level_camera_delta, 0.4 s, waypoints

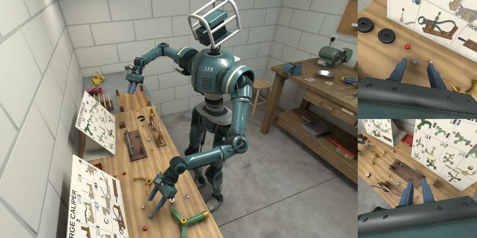R -330 616 1165, -28 72 -63, -91 0 40, 20. L -130 821 500, -53 76 -37, -58 0 82, 50. Base. Camera 896, -1 58 81, 100 2 0

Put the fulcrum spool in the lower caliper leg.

R500500500 L487546484500500500482 B500500500
